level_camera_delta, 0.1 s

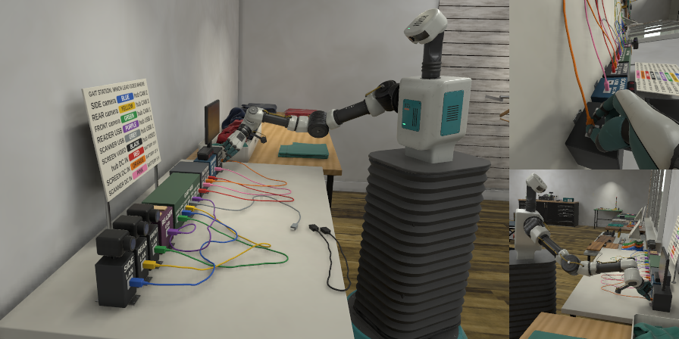R -121 473 1760, -65 76 0, 0 0 -100, 0, tips 18 44 121, 15 64 127, 7 45 63, -10 43 56, -22 42 51. Base. Camera 1325, 1 28 96, 100 -2 0

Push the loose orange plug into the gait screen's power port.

R501499499500500500500t502526487i508459480m500500499r500500500l501499501 B500500500
